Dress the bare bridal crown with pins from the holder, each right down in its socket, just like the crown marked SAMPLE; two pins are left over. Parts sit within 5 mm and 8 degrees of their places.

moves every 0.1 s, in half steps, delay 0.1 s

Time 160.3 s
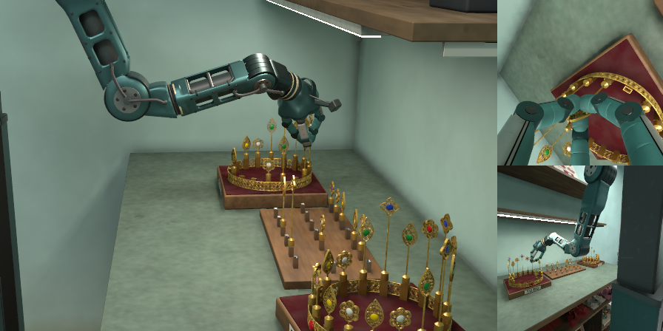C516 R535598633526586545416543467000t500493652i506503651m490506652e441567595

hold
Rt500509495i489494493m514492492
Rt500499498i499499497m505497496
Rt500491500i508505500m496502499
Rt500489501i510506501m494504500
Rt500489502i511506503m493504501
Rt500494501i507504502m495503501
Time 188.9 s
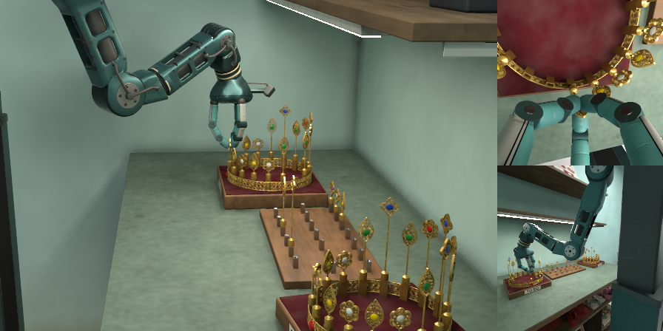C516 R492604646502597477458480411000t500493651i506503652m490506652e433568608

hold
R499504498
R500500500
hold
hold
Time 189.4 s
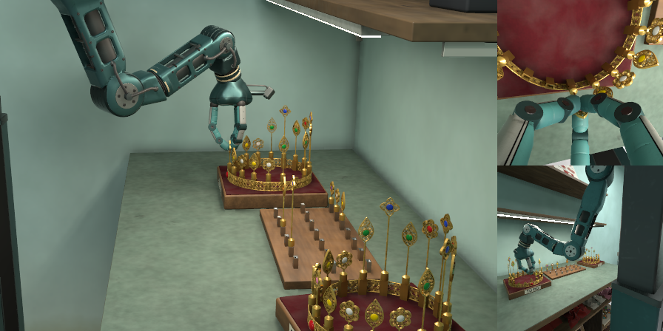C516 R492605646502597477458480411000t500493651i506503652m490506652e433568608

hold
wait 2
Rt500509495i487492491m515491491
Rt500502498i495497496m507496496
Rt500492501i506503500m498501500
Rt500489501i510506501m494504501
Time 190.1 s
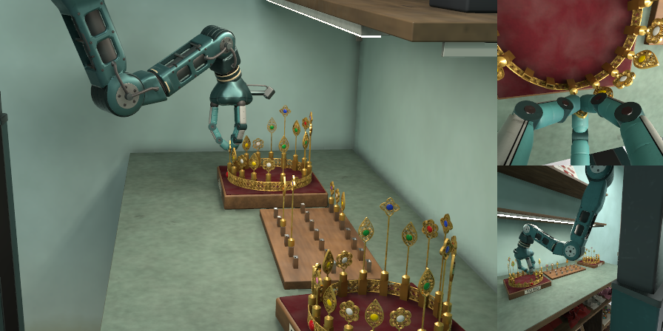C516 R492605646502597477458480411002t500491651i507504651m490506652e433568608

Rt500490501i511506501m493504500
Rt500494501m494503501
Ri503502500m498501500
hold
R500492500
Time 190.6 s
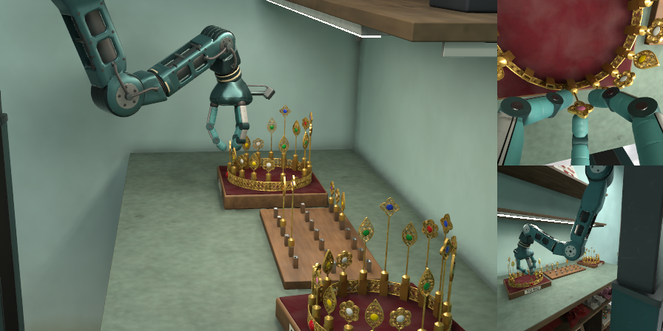C516 R492605646502597477458480411021t500481652i517510652m483510652e433568608

R500476500
R499462498
R499452498497502499500
R503448486493508497500
R510446460490514495500
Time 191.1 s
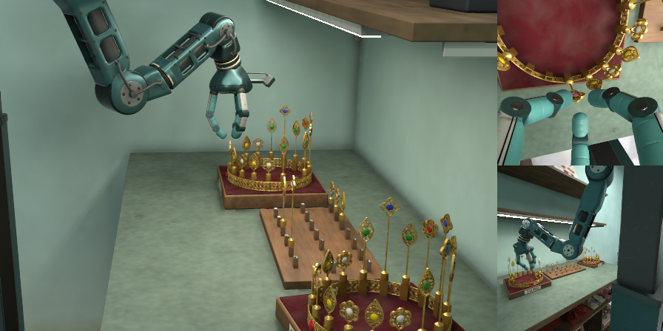C516 R492596645503597476457479412021t500481653i516509652m484509652e435567609

R518448433487520492500
R524452415483526489500
R526458404481528489500
R527464399480528487500
R529472398479528485500
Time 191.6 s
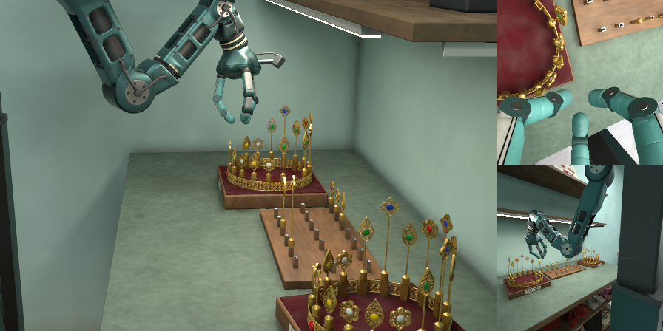C516 R498583624504592462437473427021t500481653i516509652m484509652e439566608

R529478398477530484500
R529482395477528484500
R529488395476528482500
R528494393478528481500
R530498392479526478500
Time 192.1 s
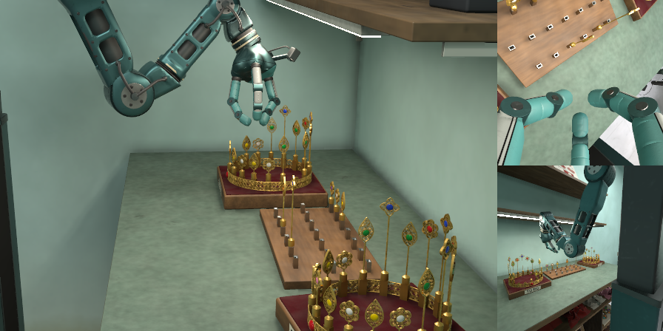C516 R505578596505582444416472453021t500481653i516509652m484509652e440566603

R531502394479524478500
R529508395477524476500
R529510395477522476500
R529514398479520475500
R527516406482518476500
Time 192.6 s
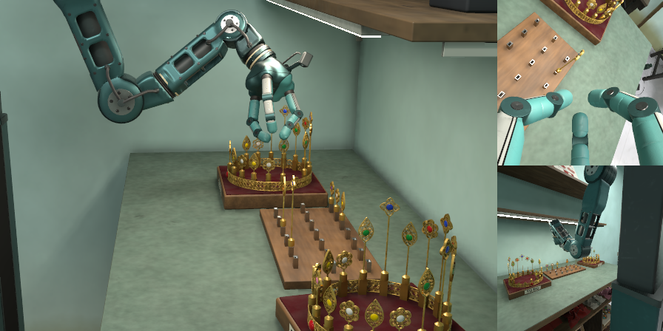C516 R513578566505569428404484478021t500481653i516509652m484509652e437568596

R525516414483514478500
R521516426485510481500
R518516443490508485500
R513512461493506490500
hold
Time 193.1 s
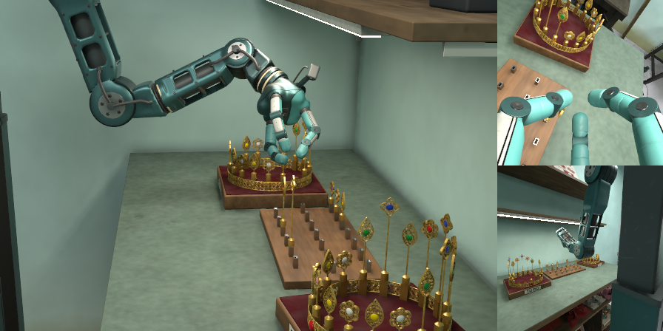C516 R519582545506558419400499491021t500481653i516509652m484509652e435569591

hold
R501500502499498498500
hold
hold
R499518503
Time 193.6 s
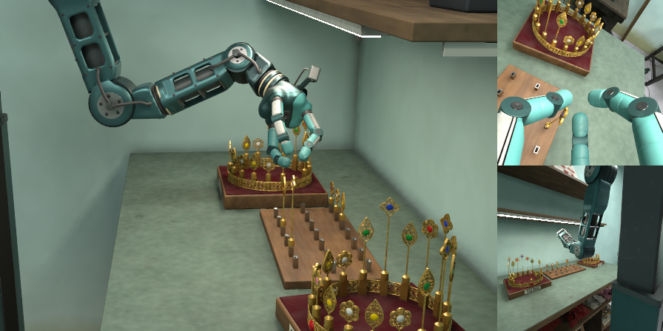C516 R519582545508557418400500491021t500481653i516509652m484509652e434569591

R501536504500502500500
R499542503
R501540502t500503500i498499500m502499500
R500538500t500505500i497498500m504498500
R500534500t500505500
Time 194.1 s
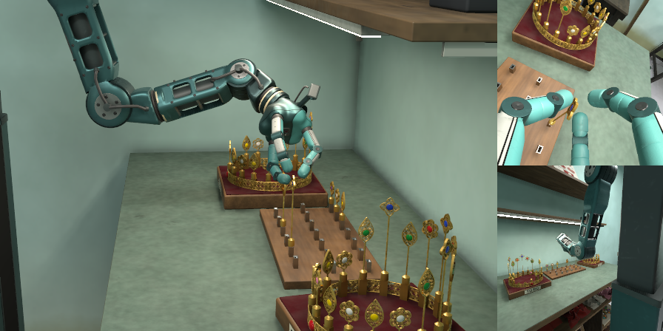C516 R519591545507557418400500492019t500483653i516509652m484509652e433569591

R499520498t500505500i496498500m504498500
Rt500505500i496498500m504498500
Rt500505500m504498500
Rt500505500i496498500m504498500
Rt500503499i498499499m503498499
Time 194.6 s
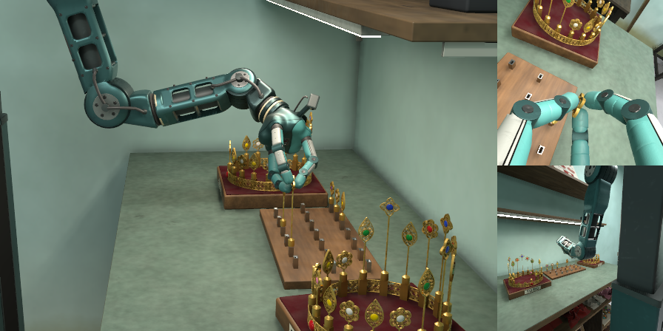C516 R519595545507557418400500492008t500489653i512507653m489506653e432570591

Rt500507496i491495495m509495495
Rt500512493i486492491m514492491
R500498500t500514491i485491490m515491489
R500482500t500515491i487492492m513492491
R501466502500498500500t500515492i489493493m511493493
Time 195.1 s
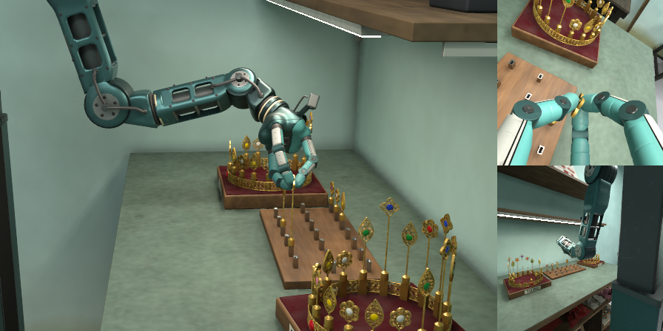C516 R519595545507557418400500492001t500490653i507504650m494504650e432570591

R503456505501492502500
R504456509502486503500i490493494m510493494
R508460516505478504500
R513462523506470506500i490493494m510493493
R514464529505464504500i490492494m510492493
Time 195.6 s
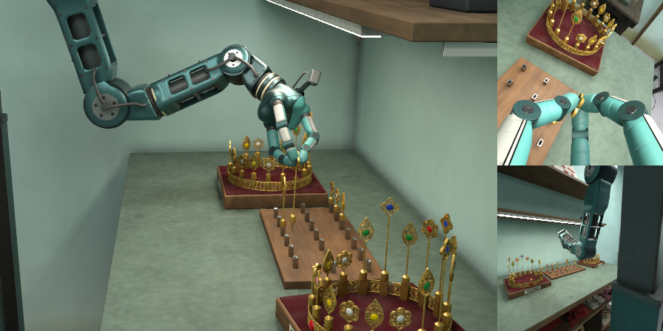C516 R521583549518560422403498475001t500490653i507504650m494504651e432570591

R516468535506462501500i491492494m510492493
R516474540506462501500i491492494m510492494
R517476544506462501500i491492494m509492494
R517480548503462501500i491492494m509492494
R517482551503462501500i491491494m509491493
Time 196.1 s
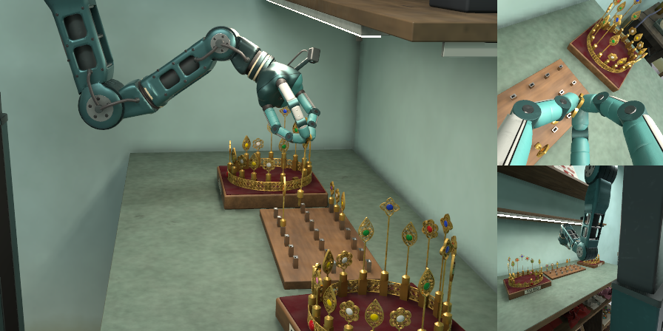C516 R526576559541564435416498446001t500490653i507504651m494504651e430570590

R514486555503460501500i492491493m509491493
R513488556504460499500i492491493m509491493
R511492557503462501500t500516491i492491493m509491493
R509492558503462501500i492491494m508491493
R508496559503460501500i492490494m508490493
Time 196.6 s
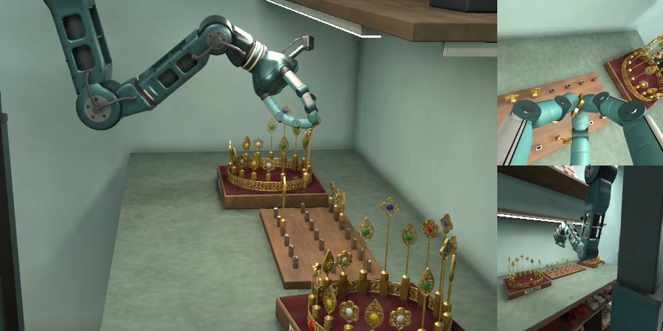C516 R530573575561565455441499419001t500490653i507504650m494504651e429570590

R505500559503460501500i493490494m508490493
R503502560503462501500i493490494m508490494
R503502560503462501500i493490494m508490494
R502504561503460501500i493490494m507490494
R501508559503460501500i493490494m507490494
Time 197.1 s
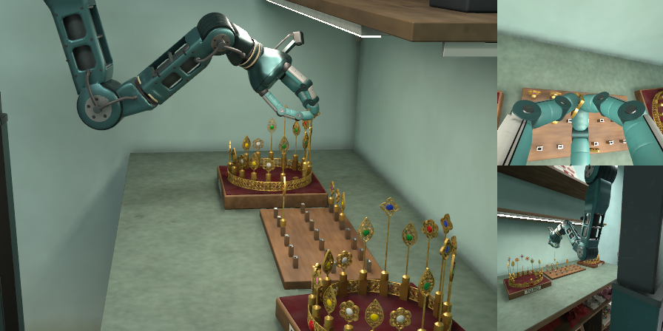C516 R532573592573566481474501404001t500490653i507504650m494504651e429570590

R498510556503462501500i493490495m507490494
R498512556502462499500i494490495m507490494
R496512555503460498500t500517491i494490495m507490494
R494512554503460498500i494490494m507490494
R494512549503462498500i494490494m506490494
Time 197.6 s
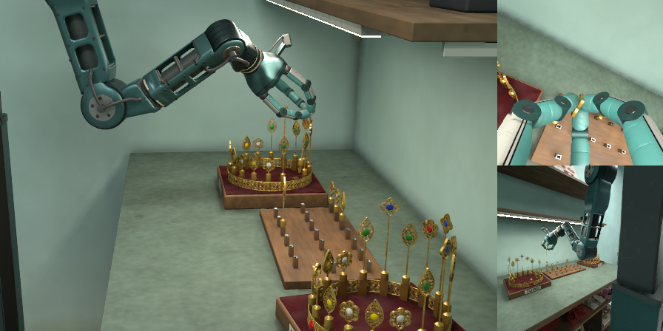C516 R531576610575565512514503401001t500490653i507504651m493504651e432570590

R495514547503460498500i494490494m506490494
R495514544502460496500i494490495m506490495
R495514539501462494500t500517490i495490495m506490495
R494512535503464493500i495490495m506490495
R494512530502466492500i495489495m506489494
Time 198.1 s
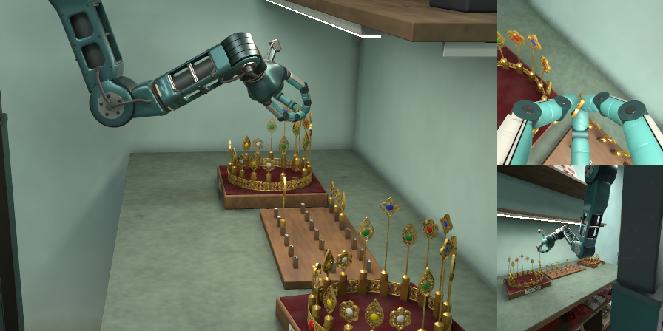C516 R529579621569562537545503411001t500490653i507504651m493504651e436569589

R495510522502474492500i495489495m505489495
R497508517501480494500i495489495m505489495
R498504508i495489495m505489495
Ri495489495m505489495
R500500500500500500500i495489495m505489495
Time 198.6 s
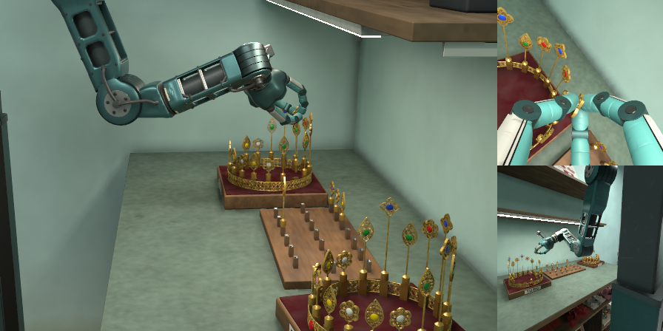C516 R528581626564557550561502420001t500490653i507504651m493504651e439568589

Ri495489495m505489495
Ri496490495m505489495
R498504501i496490496m505489495
R499508503502502499500i496490496m505489495
R499510503i495489496m505489495
R498512501t500518490i495489495m505489495
R498512501i495489495m505489495
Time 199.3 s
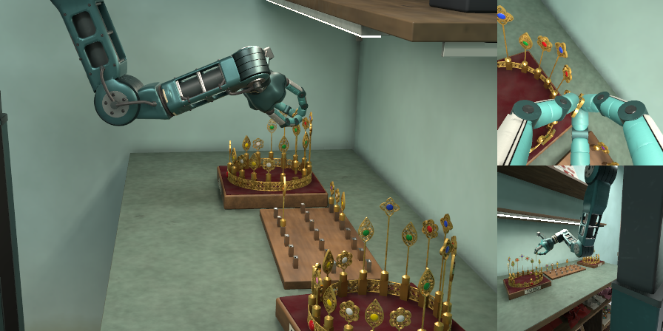C516 R528583627565557550560502420001t500490653i507504651m493504651e438568589

R500512500i495489495m505489495
R500512500i495489495m505489495
R499512498i495489495m505489495
R500512500i495489495m505489495
R500510500i495489495m505489495
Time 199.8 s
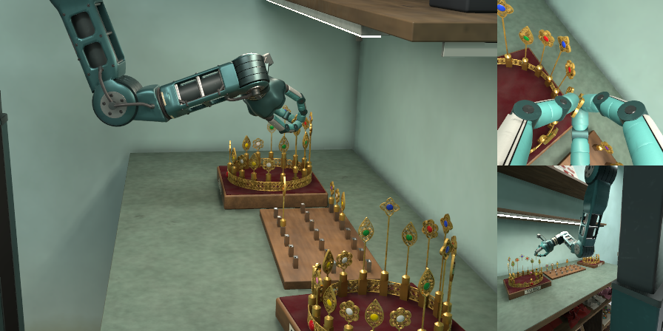C516 R528586627565557550560502420001t500490653i507504651m493504651e437568589

R500510500i495489495m505489495
R500512500i495489495m505489495
R500512500i495489495m505489495
R500508500i495489495m505489495
Ri495489495m505489495
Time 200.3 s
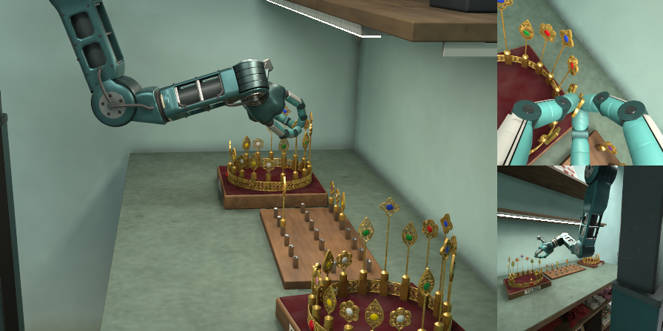C516 R528589627565556550560502420001t500490653i507504651m493504651e436568589

Ri495489495m505489495
Ri495489495m505489495
Rt500517490i494492495m506492495
Rt500508496i498495498m502495498
Rt500499500i500500501m499500500
Ri501501500
Rt500499500i502501500m498501500
Rt500499499i502501499m498501500
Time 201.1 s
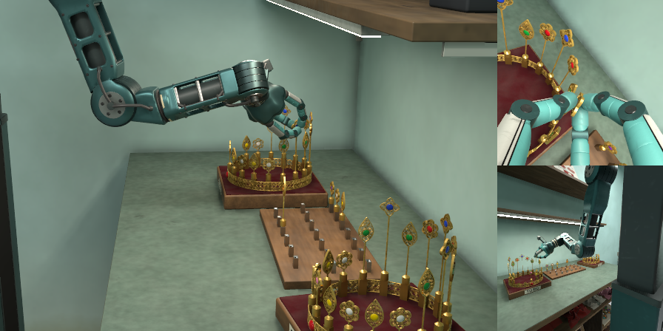C516 R528589627565557550560502420004t500487653i508505651m493504651e436568589

Rt500498499i503502500m496502500
Rt500493499i506504501m492504501
Ri506504501
Rt500496500
Ri502501501
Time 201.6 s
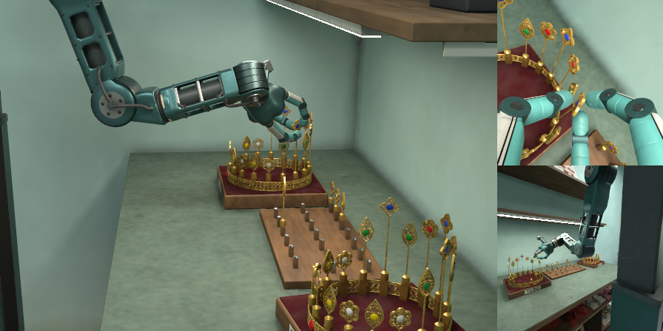C516 R528589627565557550560502420019t500481652i515509652m485509652e436568589

R500488500
R500468500t500501500
R500452500
R501444502
R502448499498502504500
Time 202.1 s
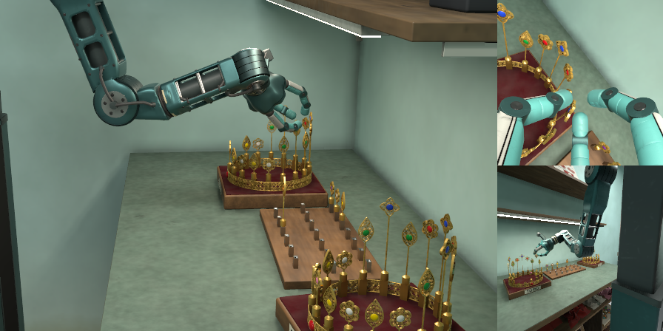C516 R528582627565557550560502420020t500482652i516509653m484509652e438568589

R503458493494504509500
R509474477489508512500
R517494456481508515500
R524518434476510518500
R529542419471510521500
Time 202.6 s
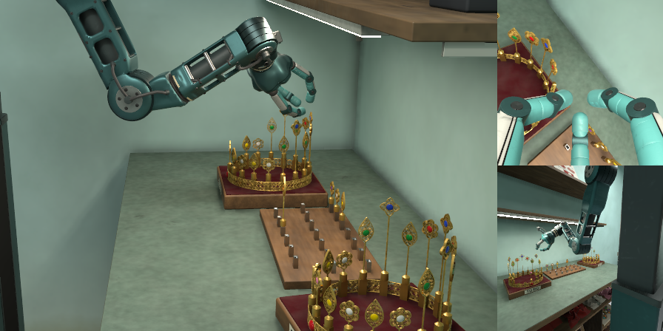C516 R531575620562568540555498417020t500482652i516509653m484509652e445565588

R530558414470510524500
R530566418470508524500
R533566419469506525500
R536564419469504525500
R540558422469504525500
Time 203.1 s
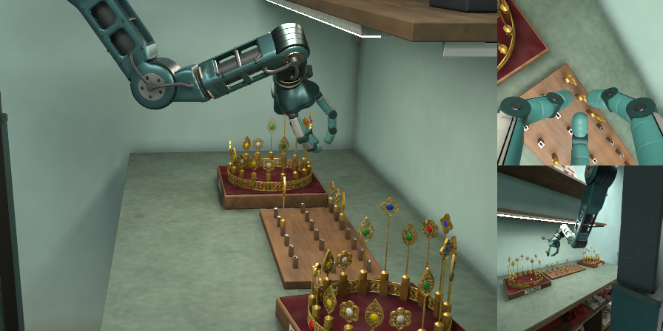C516 R539592596546588514551487415020t500482652i516509653m484509652e457558584

R539552424470504524500
R534542435472504523500
R527532449475502521500
R516518470483500514500
R504508488492500505500
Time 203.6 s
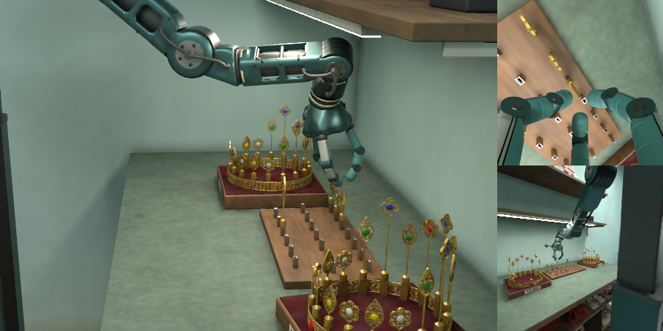C516 R547604578526596489553477418020t500482652i516509653m484509652e477540580

hold
hold
R498502501
R498524501
R497544502t500502500i497498500m501499500
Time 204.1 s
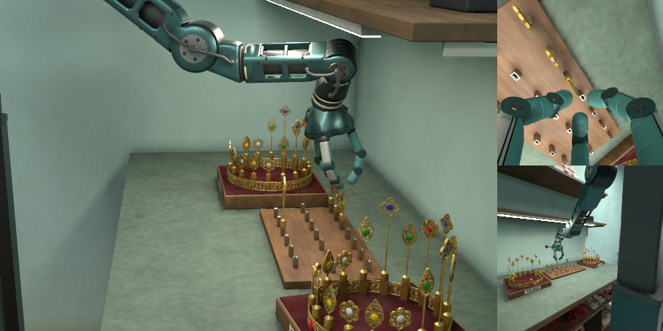C516 R547607578525596488553476418020t500482652i516509653m484509652e477540581

R498548501t500504500i495497500m503498500
R500538500t500505500
R500520500500500500500t500505500i495497499m503498500
Rt500505500i495497499m504498500
R500500500t500505500i495497500
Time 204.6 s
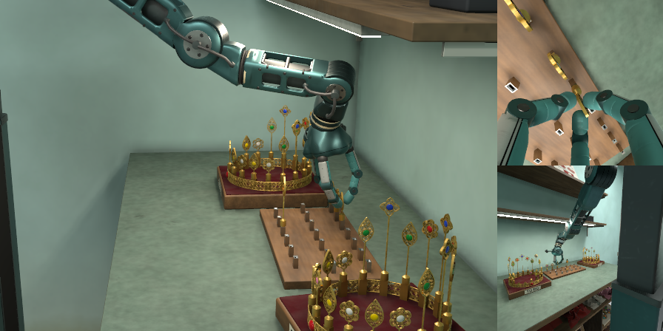C516 R547615578525596488553476418010t500487652i511506652m487507652e478538580

Rt500505500i501500500m504498500
Rt500505499m504498500
Rt500502500i500500499m504498500
Rt500499500m504498500
R500498500t500499500m505497500
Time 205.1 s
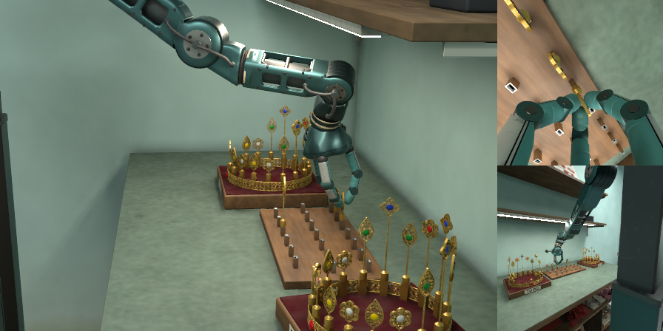C516 R547615578525596488553476418005t500492653i512507653m492505653e478538580

R500486500t500504498i495497497m503498498
R498472501t500509496i489494494m509495494
R492464505499504496500t500514493i483490490m514492489
R480460513498510489500t500513493i482490489m515491489
R463460527498512487500
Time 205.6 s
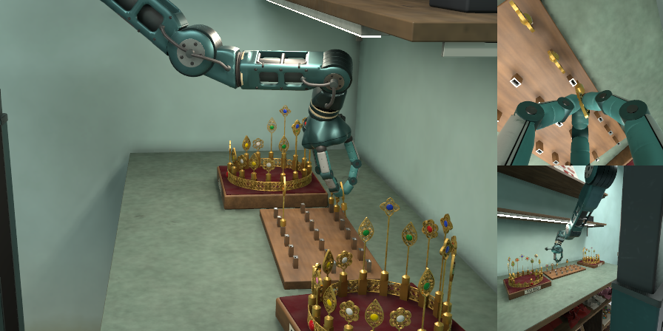C516 R545607579528595487549474417000t500493652i510506652m494503652e472546582

R448458541500514486500
R436458556502516484500
R428458569505518485500
R426460577507518488500
R429464582507518493500
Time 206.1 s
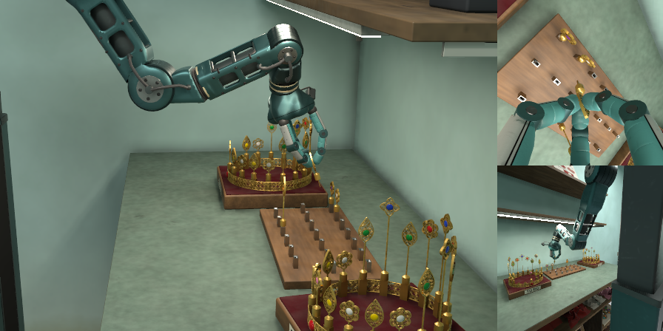C516 R530597592538591484534470411000t500493652i510506652m494503652e455560588

R432468585507516496500
R434470586506514498500
R439476590507512503500
R441482593505510508500
R446492597504508514500
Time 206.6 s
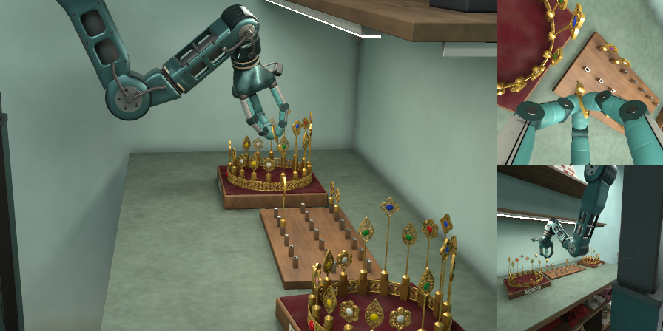C516 R512589615537591484521475406000t500493652i510506652m494503652e440567596

R452502598504504517500
R455514599501502521500
R456524598501500523500
R457534588501498523500
R459540577501496523500
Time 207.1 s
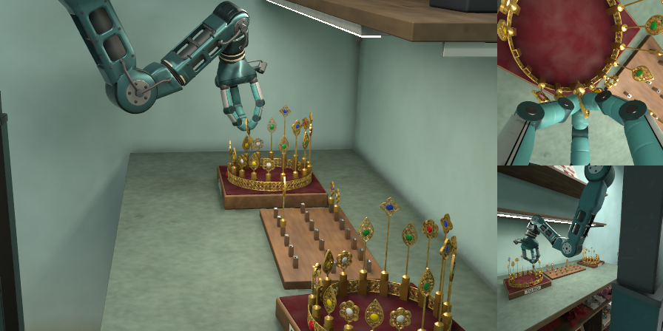C516 R499592642520597484522479405000t500493652i510506652m494503652e440566606

R462542558501498521500
R469538540501498516500
R483524521502498511500
R493508507
R500500500
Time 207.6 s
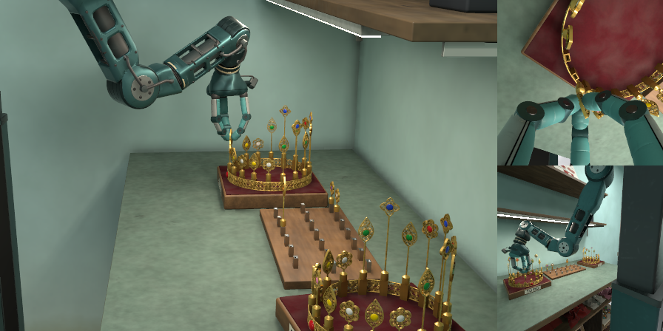C516 R491601654506599484527483405000t500493652i510506652m494503652e441564612

R502500499500500500500
hold
hold
R500500500503500501500
R501502497506500501500
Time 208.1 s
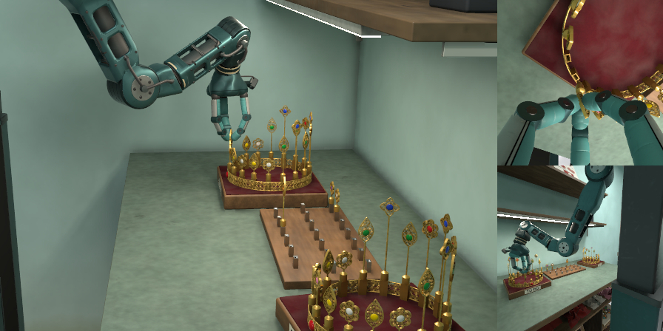C516 R491601654506599484527483405000t500493652i510506652m494503652e441564612

R501504497507500500500
R502506499507500500500
R502508499
R499510498
R500512500
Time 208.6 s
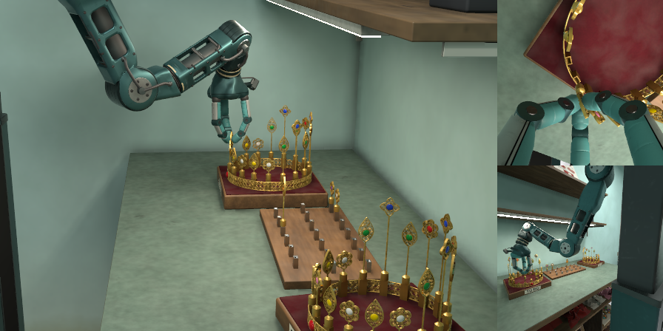C516 R491603653505599489527488404000t500493652i510506652m494503652e440565610

R500512500
R500512500
R499512498
R500510500
R500510500
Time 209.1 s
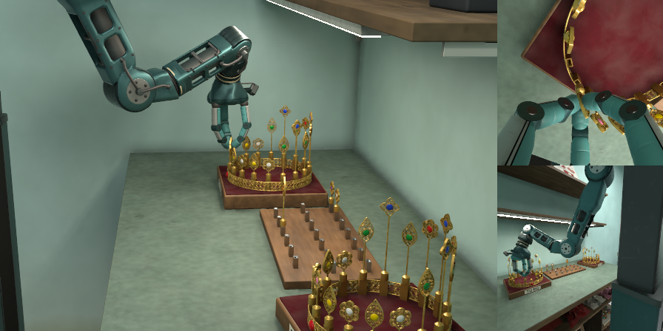C516 R491606653505599489527488404000t500493652i510506652m494503652e439565609

R500512500
R500512500
R500510500
R500506500
hold
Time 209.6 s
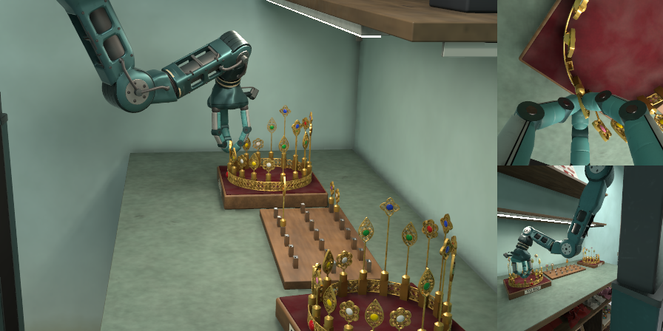C516 R491608653506599489527488404000t500493652i510506652m494503651e439566609

hold
R500500500
Rt500512493
hold
hold
hold
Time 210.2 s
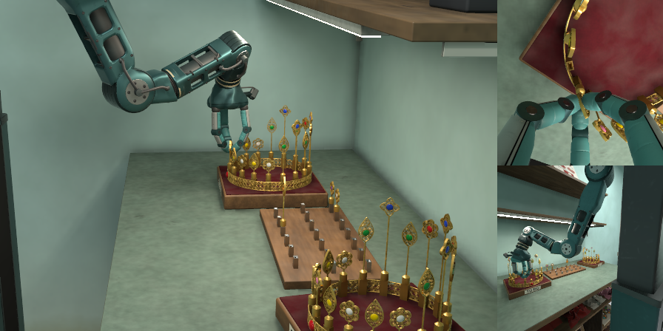C516 R491608653505599489527488404000t500493652i510506652m494503651e439566609

R500500500
hold
Rm514492490
Rt500508495i488493493m510494493
Rt500501498i496498498m502499498
Rt500498500i501500500m498501500
Rt500497500i501501500m497501500
Rt500497500i501501499m497502500
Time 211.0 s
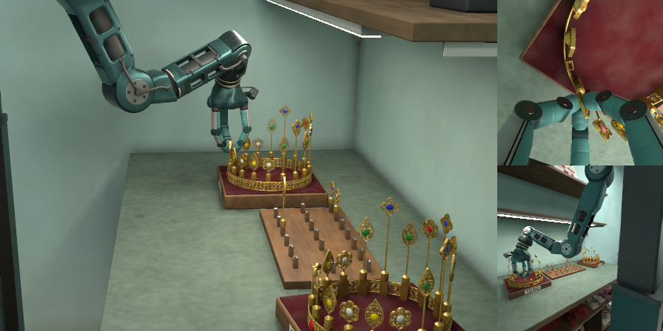C516 R491608653505599489527488404002t500492651i511506652m493504651e439566609

Rt500497500i502501499m497502500
Rt500493501i505503500m494504501
Rt500492501i507504501m493504501
Ri504502501
Ri501500500
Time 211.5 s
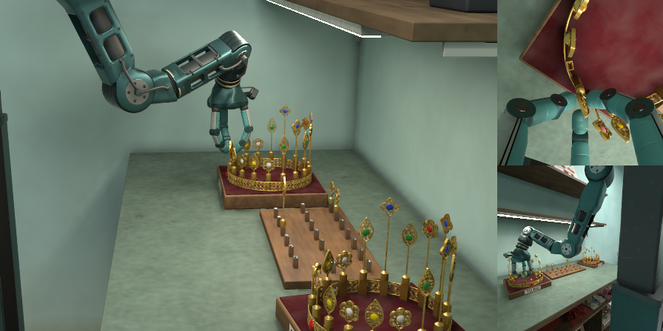C516 R491608653505599489527488404016t500484652i515509652m487508652e439566609

R500496500
R500480500
R502462499
R501450497502500496500
R502446489503500493500
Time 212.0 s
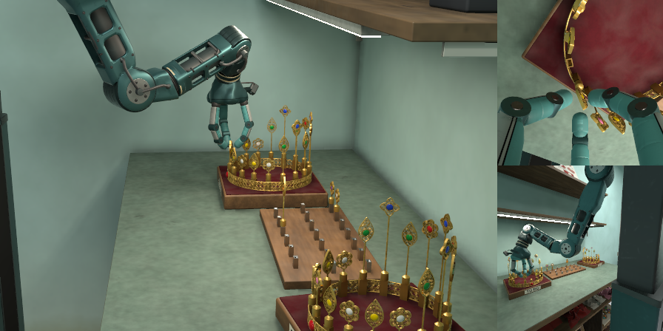C516 R491603653506599490527488404021t500481653i516509652m484509652e440565609

R514454462503500491500
R528466436506500487500
R537482414505498485500
R544494402505496485500
R549506399503494483500
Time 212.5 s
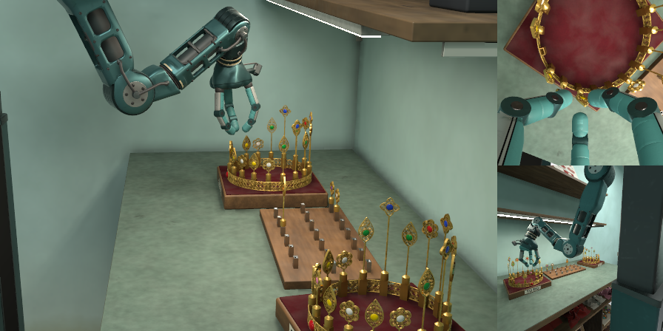C516 R498593638517598494527490404021t500481653i516509652m484509652e439567602

R553512401503492483500
R559518407501490487500
R566522411501488490500
R573524419499486491500
R579526424498484494500
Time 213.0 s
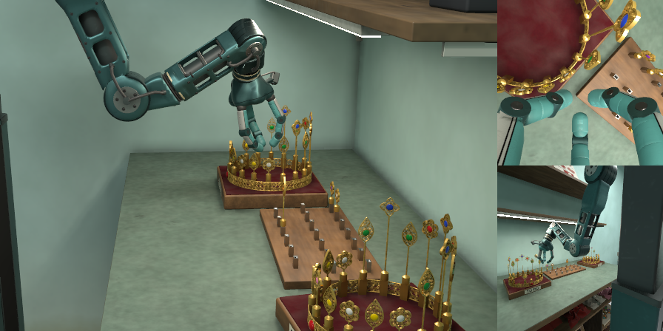C516 R514598613529596500534489407021t500481653i516509652m484509652e444566592

R586528430497482499500
R588526438495482503500
R585524444495484503500
R580522450496484505500
R566520459497486507500
